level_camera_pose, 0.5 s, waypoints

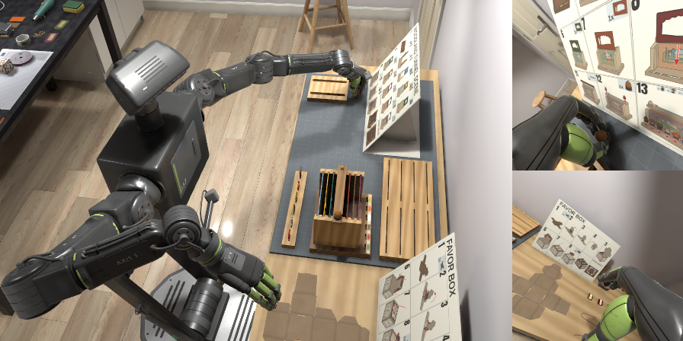R -83 949 540, 0 100 0, 96 0 -27, 96, tips 15 -12 123, 21 106 124, 4 106 125, -13 107 122, -28 104 102. L 295 1291 1557, -1 100 0, -66 0 -75, 12, tips 15 -32 124, 24 -59 125, 6 -59 125, -10 -41 58, -21 -40 53. Base. Camera 1332, -5 74 67, 100 7 0
R479737385500600500596500473096t500500500i500500500m500500500r500500500l500500500 L574823639499600500434500425012t500500500i500500500m500500500r500500500l500500500 B500500500

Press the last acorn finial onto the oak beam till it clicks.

L572793632499600500434500425000t501489497i499506498m500505498r500499498l500498498
